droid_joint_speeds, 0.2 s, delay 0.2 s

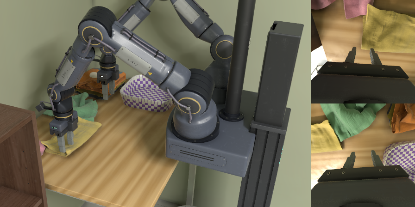R joints -12 54 1 89 -30 45 34, 514 -91 102, 0 0 -100, 2 -100 0, 49. L joints 4 52 -7 92 -25 36 13, 506 249 52, 0 -1 -100, 2 -100 1, 42. Torso joints 552. Base. Camera -210 1222 866, 32 -82 -48, -93 -38 3

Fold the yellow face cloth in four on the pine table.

[0.00, 0.00, 0.00, 0.00, 0.00, 0.00, 0.00, 0.56, 0.15, 0.12, 0.14, -0.28, 0.11, 0.10, -0.14, 0.62, 0.000, 0.000, 0.000, 0.00]
